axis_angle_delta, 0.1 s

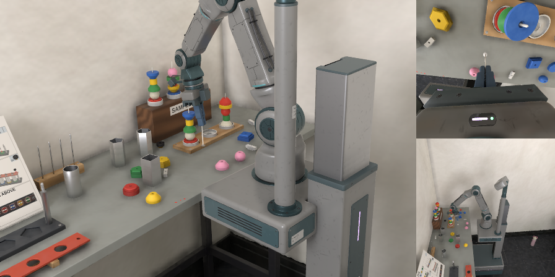R 429 -40 130, -16 -5 -99, 31 -95 0, 1. Base. Camera -842 1127 789, 67 -63 -39, -70 -71 -5

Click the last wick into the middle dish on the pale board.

position: 2.5 -4.7 0.0; rotation: -0.47 0.88 0.01 0.4; gripper: 0.0
base: 0.0 0.0 0.0
